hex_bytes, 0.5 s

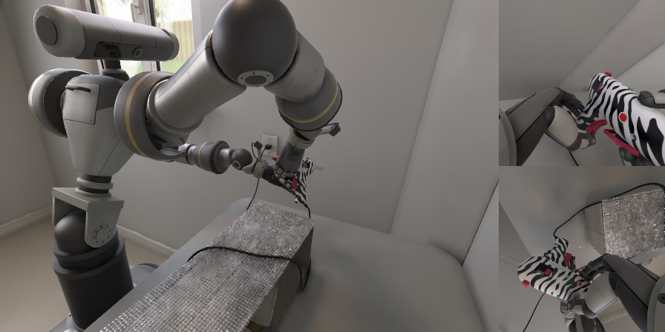R 109 264 673, -16 44 88, -22 86 -47, 33, tips 13 15 104, 17 61 105, 3 61 105, -10 54 101, -23 59 92. L 145 340 681, 48 18 -86, -81 -28 -52, 40, tips 11 -15 105, 18 -67 105, 3 -68 105, -10 -61 102, -23 -63 92. Camera 516, 0 38 93, 100 -1 0

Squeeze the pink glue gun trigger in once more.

800800800800800800C5680080080080080080080080080080B7F87FE8008008008008008008008008008B87A7A158DE80B6788767FB7078478007C78008007C6800
